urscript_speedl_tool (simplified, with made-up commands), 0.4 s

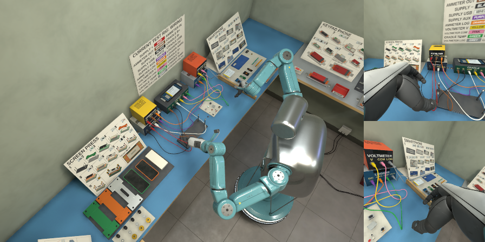R 359 1304 1045, -34 94 9, 34 3 94, 34, tips 15 13 124, 15 80 126, 6 44 74. L 65 1247 658, 4 82 57, 100 0 -8, 32, tips 15 -14 125, 15 -79 125, 6 -43 74. Base. Camera 1474, -1 85 53, 100 1 0

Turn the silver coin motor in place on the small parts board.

right: speedl(in_tool([-0.025, 0.085, -0.087, 0.09, -0.01, -0.39]), a=5)
right: rq_move(169)
right: set_thumb([0.000, 0.000, 0.000])
right: set_index([0.000, -0.003, 0.000])
right: set_middle([0.000, 0.000, 0.000])
left: speedl(in_tool([0.000, 0.000, 0.000, 0.00, 0.00, 0.00]), a=5)
left: rq_move(170)
left: set_thumb([0.000, 0.000, 0.000])
left: set_index([0.000, 0.000, 0.000])
left: set_middle([0.000, 0.000, 0.000])
set_base([0.000, 0.000, 0.000])
